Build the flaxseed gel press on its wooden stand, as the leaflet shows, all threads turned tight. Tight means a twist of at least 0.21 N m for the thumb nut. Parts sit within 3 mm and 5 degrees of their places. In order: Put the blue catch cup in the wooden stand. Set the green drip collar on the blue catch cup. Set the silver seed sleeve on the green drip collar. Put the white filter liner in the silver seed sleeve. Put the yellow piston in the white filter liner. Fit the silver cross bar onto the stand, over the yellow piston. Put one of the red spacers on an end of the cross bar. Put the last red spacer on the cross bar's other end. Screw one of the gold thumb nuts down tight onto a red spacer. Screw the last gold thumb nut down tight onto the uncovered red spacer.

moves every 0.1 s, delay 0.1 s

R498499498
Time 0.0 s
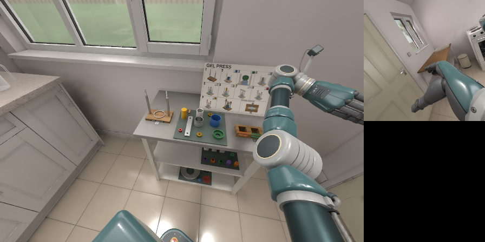C544 R632554326593525475481476405096t515488623i521606624m504606625r487607622l472604602e557565290 E535544

R498498498
R498494498e502492500
R498488498e502485500
R498482498e502480500
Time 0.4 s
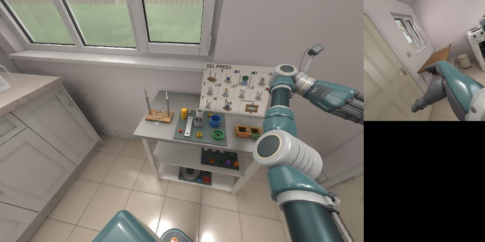C544 R632554326593525475481476405096t515488623i521606624m504606625r487607622l472604602e557565290 E535544

R498478498e502478500
R498477498e503477500
R498476498e503475500
R498478498e502475500
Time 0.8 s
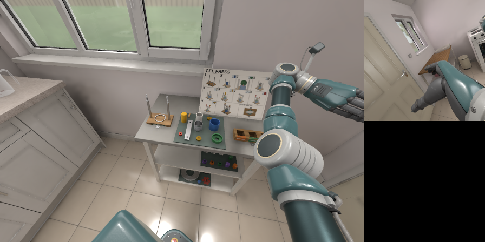C544 R632553326593525475481476405096t515488623i521606624m504606625r487607622l472604602e557564290 E535544

R498477498e502475500
R498478498e502475500
R499477498e502474500
R498478498e502476500
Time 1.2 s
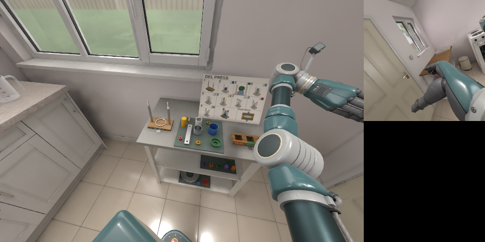C544 R632553326593525475481476405096t515488623i521606624m504606625r487607622l472604602e557564290 E535544

R498479498e502477500
R498480498e502477500
R498480498e502478500
R498480498e502478499
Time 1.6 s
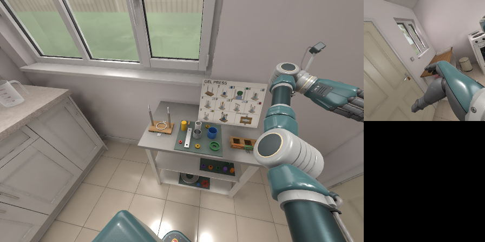C544 R632552326593525475481476405096t515488623i521606624m504606625r487607622l472604602e557564290 E535544

R498479498e503477499
R498478498e503475500
R498481498e502478500
R497483498e502481500
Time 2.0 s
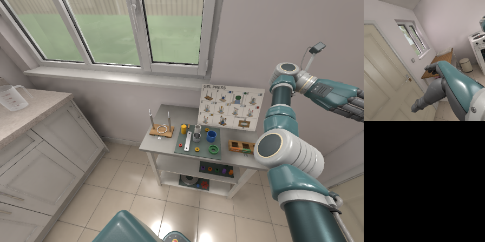C544 R632552326593525475481476405096t515488623i521606624m504606625r487607622l472604602e557564290 E535544

R498481498e502479499
R498481498e502477499
R498485498e502480499
R498491498e502486499
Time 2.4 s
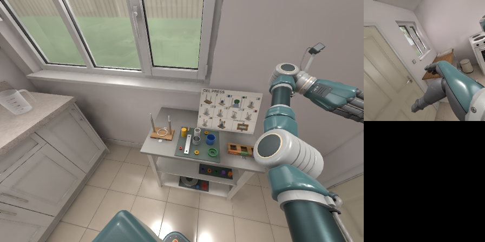C544 R632554326593525475481476405096t515488623i521606624m504606625r487607622l472604602e557564290 E535544

R498496498
hold
hold
hold
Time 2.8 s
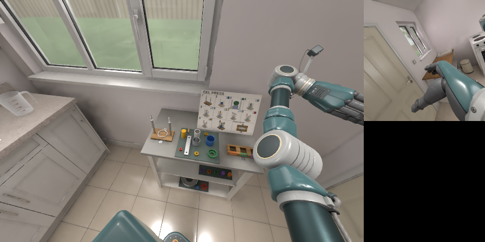C544 R632554326593525475481476405096t515488623i521606624m504606625r487607622l472604602e557565290 E535544

hold
B501502504
B505509513
B509518527
B514526540
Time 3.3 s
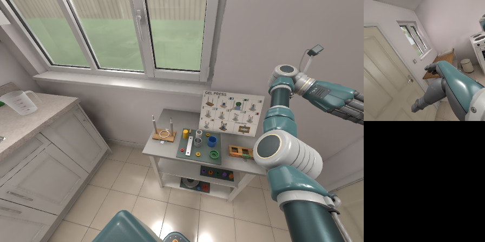C544 R632554327593526475481476405096t515488623i521606624m504606625r487607622l472604602e556564292 E535544

B517534552
B520540561
B521545567
B522548572
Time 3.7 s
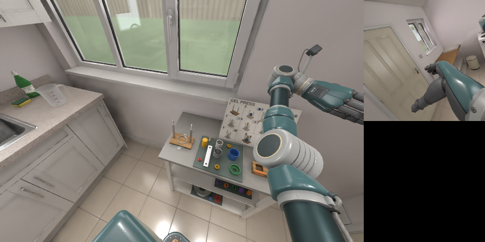C544 R632554327593525475481476405096t515488623i521606624m504606625r487607622l472604602e556564290 E535544

B523549574
R497498497 B523549574
B522547571
B520544566
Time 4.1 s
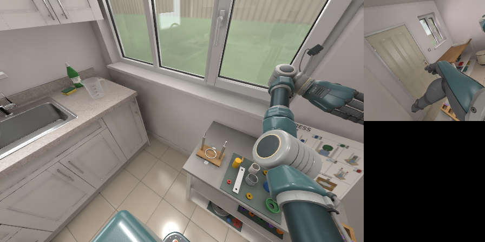C544 R632554326593525475481476405096t515488623i521606624m504606625r487607622l472604602e556565289 E535544

B518538558
B515532548
B512524537
B508516525
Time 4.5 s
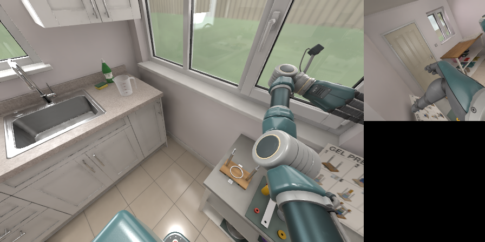C544 R632554326593525475481476405096t515488623i521606624m504606625r487607622l472604602e558565287 E535544

B504507512
hold
hold
hold
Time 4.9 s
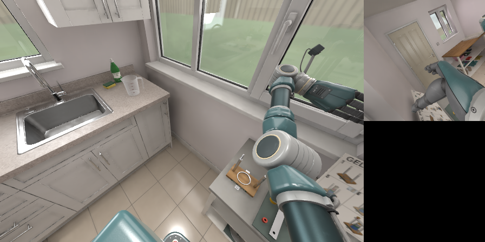C544 R632554326593525475481476405096t515488623i521606624m504606625r487607622l472604602e556565290 E535544

hold
hold
hold
hold
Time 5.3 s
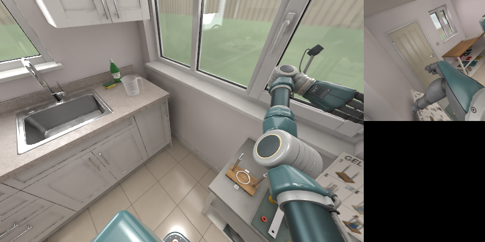C544 R632554326593525475481476405096t515488623i521606624m504606625r487607622l472604602e557565290 E535544

hold
hold
E490501
E466504
E433508
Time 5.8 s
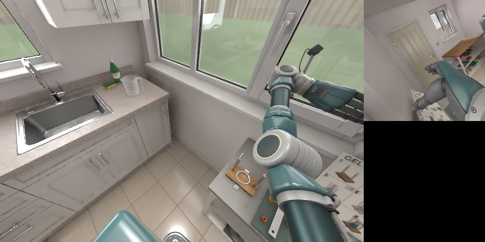C544 R630554329594525477483476404096t515488623i521606624m504606625r487607622l472604602e556565291 E533544

E401512
E376515
E362516
E361516
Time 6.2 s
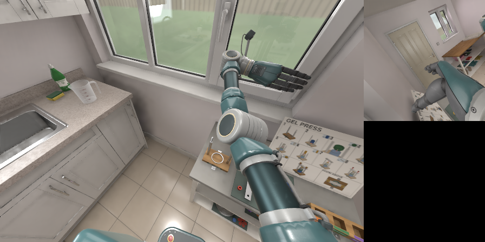C547 R566553381593525525532476408096t515488623i521606624m504606625r487607622l472604602e519563312 E504547

E373515
E398512
E432508
hold
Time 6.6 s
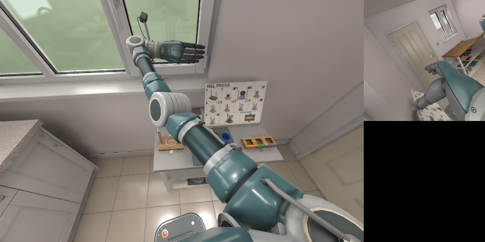C551 R489552396571525566571476433096t515488623i521606624m504606625r487607622l472604602e480562313 E477551

hold
hold
hold
hold
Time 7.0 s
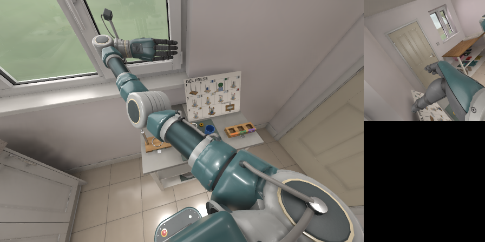C551 R481552396567525569574476437096t515488623i521606624m504606625r487607622l472604602e475562312 E474551

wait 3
Ri501500500r500489501l500498501
Ri502500500m501500500r500458494l502476507
Ri502500500m502500500r502437467l506446496
Rm502500500r503450448l507439468
Rr502477457l505462455
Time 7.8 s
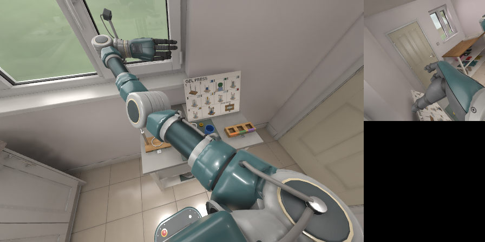C551 R481552396567525569574476437096t515488623i523606624m506606625r489543590l477549597e475562312 E474551

Rl501489465
Rl500500486
Rr500500498l500502495
R505500496501499498500r500500498l500501497
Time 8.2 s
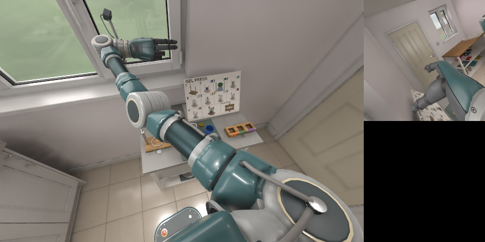C551 R481552396567525569574476437096t515488623i523606624m506606625r490539570l478538563e476562312 E474551

R512501494502497495500r500500498e500538491
R518502492503494491500r500500498e507557488
R524501490504492488500l501500499e517564488
R528501488504491486500e528564490
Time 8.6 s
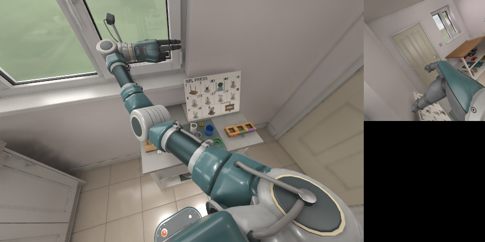C551 R487552394565517574575471441096t515488623i523606624m506606625r490539568l478539560e478585307 E474551

R530501488505490485500r500501499e539560494
R530502489505490485500e549553497
R530502489505490485500r500501499e557546500
R529502488506490485500e560539498
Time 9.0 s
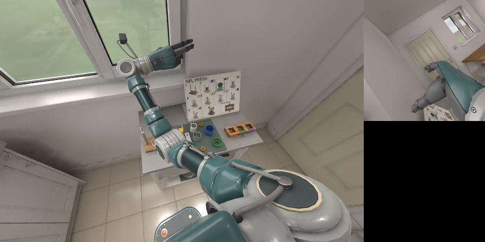C551 R500552389553497585576456452096t515488623i523606624m506606625r490540567l479539560e498609305 E474551

R529502488506490485500e557534492
R530501488505490485500
R530501488505490485500
R530501489505491485500
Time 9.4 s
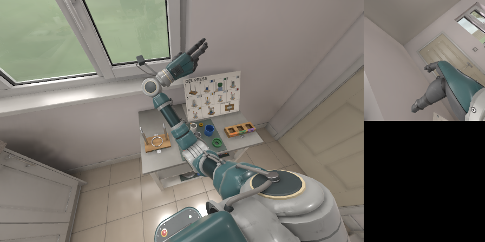C551 R511552386538482591572444459096t515488623i523606624m506606625r490540566l479539560e523623300 E474551

R531501490506491486500
R531501489506490486500
R531501489505490485500
R531501489505491485500e570493482
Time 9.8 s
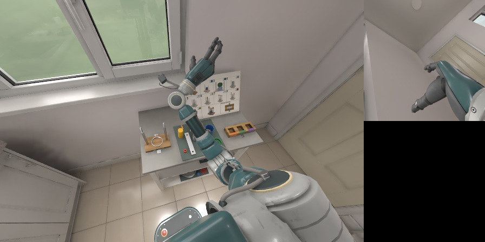C551 R524552382518468593564432464096t515488623i523606624m506606625r490540566l479539560e550626292 E474551

R531501489505490486500
R530500489505490486500
R531500489505491485500
R531500490505491485500
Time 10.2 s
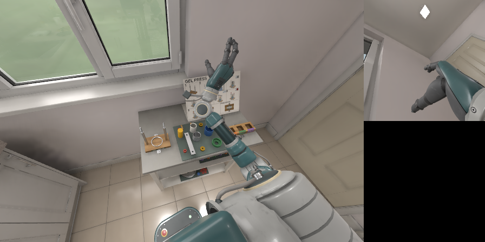C551 R536553378496460592553421468096t515488623i523606624m506606625r490540566l479539560e580618283 E474551

R531499490505490486500
R528499490504491487500
R524499491504493489500
R517499494503494492500
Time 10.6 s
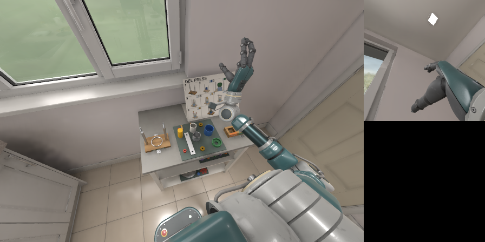C551 R547553374474458587539413469096t515488623i523606624m506606625r490540566l479539560e599602275 E474551

R510499496502496494500e515480495
R505499497
hold
hold
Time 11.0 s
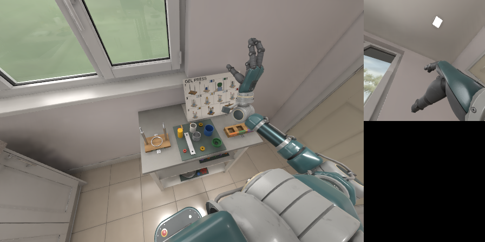C551 R552552373467458584535411469096t515488623i523606624m506606625r490540566l479539560e604597273 E474551

hold
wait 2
R499499498
R499499497
hold
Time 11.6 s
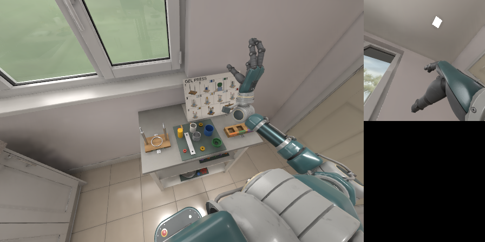C551 R552552373467458584535412469096t515488623i523606624m506606625r490540566l479539560e604597273 E474551

hold
hold
R499500499500499499500
R496501498500498499500e500501499
R492503496499495499500e496507496
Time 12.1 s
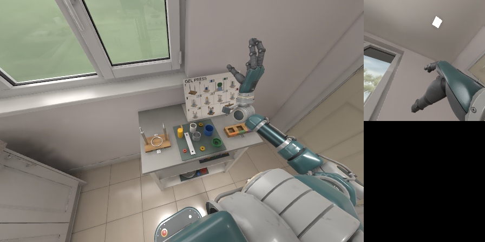C551 R551553372466458584534411470096t515488623i523606624m506606625r490540566l479539560e604597272 E474551

R486506494497491498500e493513491
R482509493495488497500e491518488
R480513493493487496500e488522485
R479518494490487495500e484525483
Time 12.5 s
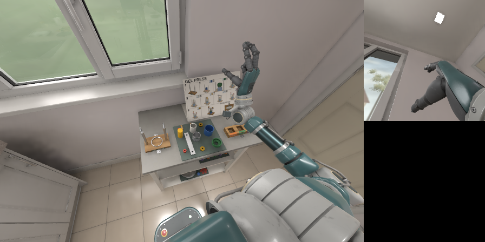C551 R545556370453464581535409480096t515488623i523606624m506606625r490540566l479539560e599605268 E474551

R480523496487487495500e480527480
R483528499483489497500e477528479
R488533502479493499500e474527477
R495537504476497501500e471527476
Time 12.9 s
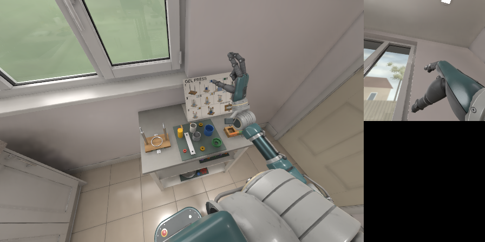C551 R536571370437489577531406511096t515488623i523606624m506606625r490540566l479539560e589618258 E474551

R503539506474501503500e469525477
R511541507474505506500e467522478
R518541506474509509500e466519479
R523541503475512511500e467516481
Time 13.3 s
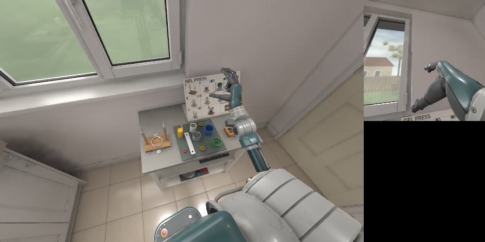C551 R540587373441511580539417540096t515488623i523606624m506606625r490540566l479539560e574628248 E474551

R526538500478514512500e469514483
R527533497482515512500e472511486
R524528495485514511500e476508489
R519521494489512509500e482505491
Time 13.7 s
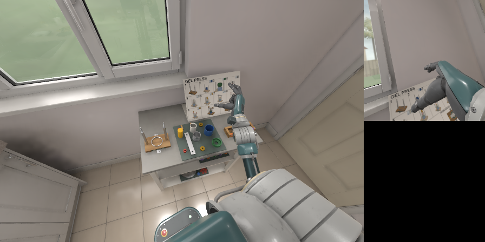C551 R552604374455528585562441552096t515488623i523606624m506606625r490540566l479539560e562633242 E474551

R514514494493509506500e488503494
R507508496496505503500e493502497
Re498501500
R499500499
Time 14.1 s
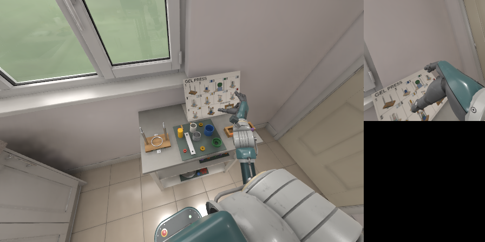C551 R558609372462533587572451550096t515488623i523606624m506606625r490540566l479539560e558634240 E474551

hold
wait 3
R499499500
hold
hold
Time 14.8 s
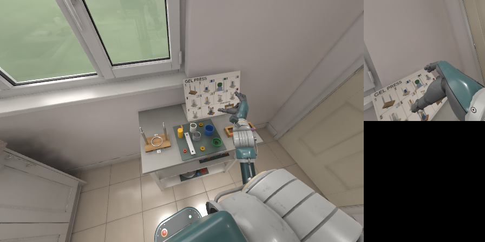C551 R558609372462533587572451550096t515488623i523606624m506606625r490540566l479539560e558634240 E474551

hold
R498500499
R497503500498500501500
R493510502495501503500e501500503
R488518505492501506500e501500505
R483527506488502508500e501501507
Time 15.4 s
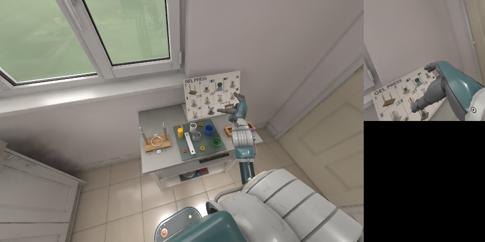C551 R556613373462536585574456552096t515488623i523606624m506606625r490540566l479539560e558634241 E474551

R479534505485504510500e501501509
R478538503483507511500e501501511
R478540499482510511500e501501513
R480539495482513510500e502501513
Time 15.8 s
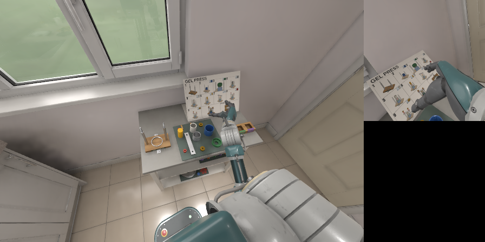C551 R546631375462550578585484551096t515488623i523606624m506606625r490540566l479539560e557635246 E474551

R483536490484517508500e502500514
R487532486487520506500e502500514
R491525483491522504500e501500514
R494517481494522502500e500500514
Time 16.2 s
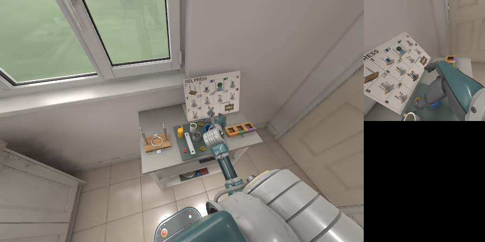C551 R542645370476561576595500530096t515488623i523606624m506606625r490540566l479539560e557635251 E474551

R497510480498522501500e500500513
R499505480501521500500e501500512
R499502482502518499500e500500510
R499499485503514498500e500500508
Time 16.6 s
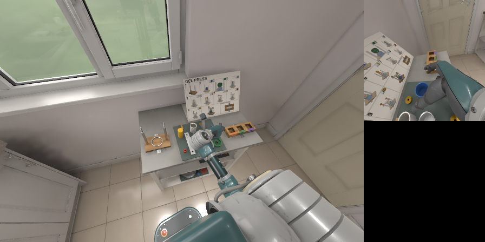C551 R542649362501562579600502498096t515488623i523606624m506606625r490540566l479539560e557635256 E474551

R500498488503510498500e501499505
R500498492502506499500e501500503
hold
hold
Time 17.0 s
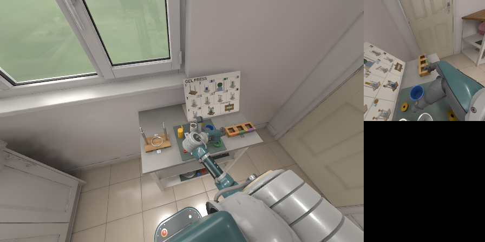C551 R542648358512559580599500485096t515488623i523606624m506606625r490540566l479539560e557635257 E474551

hold
R500503500t500505501i500492501m500495500
R500507502t500510501i500486501m500489500
R499509502t500511501i501488501m500488500
R499509502t500506500i501496500m500490500
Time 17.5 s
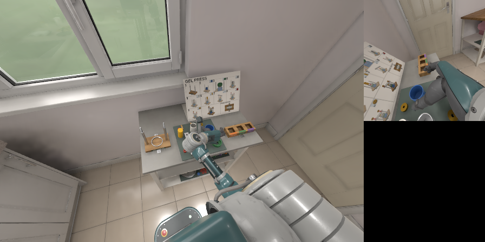C551 R542650359512559580599500485086t515495624i523594626m506598625r490540566l479539560e556635258 E474551

R500509502t500505500i500498500m500495500
R500509502t500506501i500497500r500500499
R500509502t500519500i499490500m500493499r500500497l500500498
R500508502t500505500i500499500m500498500r500500499l500499500
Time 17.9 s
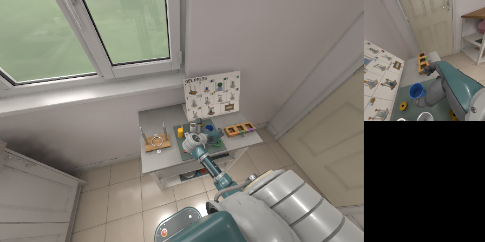C551 R542655361512559580599500485067t515507625i524588626m506590625r490540565l479539559e556635258 E474551

R500508502t500496499i500503500m500501500r500500501l500500501
R500509502l500500501
R500508502
R499506502t500498500
